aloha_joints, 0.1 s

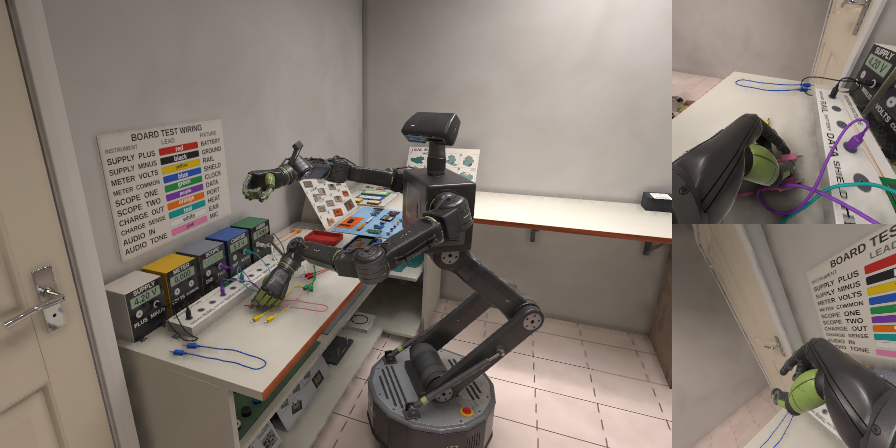R joints 103 -3 -83 58 55 -29 104, 635 233 364, 19 89 -42, 96 -7 28, 12, tips 15 28 124, 15 66 126, 7 43 74, -10 40 66, -22 39 59. L joints 72 25 -83 78 20 -91 152, 668 202 13, 66 -8 -75, -12 -99 0, 1, tips 16 -35 124, 16 -57 125, 6 -44 68, -10 -40 60, -21 -40 54. Torso joints 292. Base. Camera 554 1401 665, -12 -94 -32, -99 13 -2
[1.249, 0.434, -1.446, 1.361, 0.357, -1.588, 2.647, 0.01, 0.016, -0.035, 0.124, 0.016, -0.057, 0.125, 0.006, -0.044, 0.068, -0.010, -0.040, 0.060, -0.021, -0.040, 0.054, 1.797, -0.048, -1.450, 1.007, 0.961, -0.509, 1.808, 0.12, 0.015, 0.028, 0.124, 0.015, 0.066, 0.126, 0.007, 0.043, 0.074, -0.010, 0.040, 0.066, -0.022, 0.039, 0.059, 0.292, 0.000, 0.000, 0.000]

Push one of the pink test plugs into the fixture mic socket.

[1.249, 0.433, -1.447, 1.360, 0.357, -1.587, 2.647, 0.00, 0.016, -0.041, 0.122, 0.017, -0.051, 0.123, 0.007, -0.044, 0.065, -0.010, -0.041, 0.058, -0.021, -0.041, 0.052, 1.797, -0.048, -1.450, 1.006, 0.961, -0.508, 1.808, 0.12, 0.015, 0.027, 0.125, 0.015, 0.066, 0.126, 0.006, 0.043, 0.073, -0.010, 0.040, 0.066, -0.021, 0.039, 0.058, 0.292, 0.000, 0.000, 0.000]
